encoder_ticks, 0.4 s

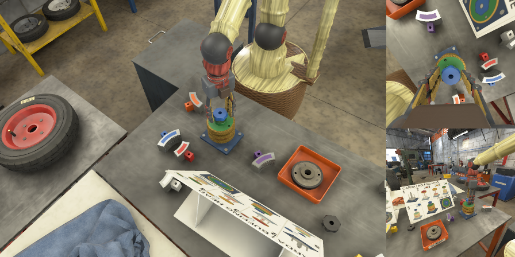R joints -9 -8 23 101 0 63 -55, 488 74 147, 1 0 -100, 90 -44 1, 57. Torso joints 32. Camera 961 457 935, -38 -44 -81, -62 77 -12
1944,1955,2314,3192,2046,2769,1427,57,32

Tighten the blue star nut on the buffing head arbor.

1943,1954,2315,3193,2045,2767,857,58,32
